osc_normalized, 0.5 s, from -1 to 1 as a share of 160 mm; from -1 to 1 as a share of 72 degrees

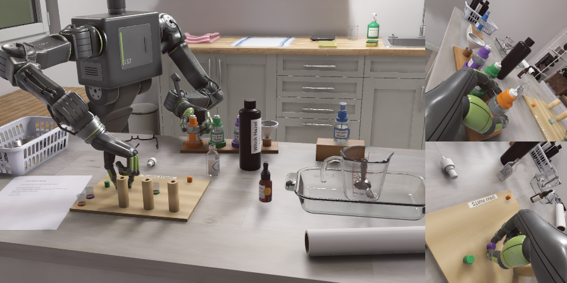R 514 -513 25, 11 -10 -99, 67 74 0, 2, tips 15 34 125, 16 59 126, 6 44 74, -10 40 66, -22 39 60. L 469 -166 64, 40 -88 -25, -91 -42 0, 38, tips 14 -20 124, 23 -73 125, 6 -73 125, -10 -43 56, -22 -42 51. Base. Camera 1344 -1301 512, -55 77 -32, 82 57 -3

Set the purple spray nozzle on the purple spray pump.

[0.000, 0.000, 0.000, 0.000, 0.000, 0.000, 0.99, 0.002, 0.002, -0.008, 0.002, -0.001, -0.006, 0.000, 0.001, -0.027, 0.001, -0.003, -0.020, 0.000, -0.001, -0.012, 0.000, 0.000, 0.000, 0.000, 0.000, 0.000, -0.07, 0.005, 0.030, 0.000, 0.000, -0.031, 0.000, 0.000, -0.034, 0.000, -0.001, 0.015, 0.046, 0.003, 0.013, 0.048, 0.000, 0.000, 0.000]
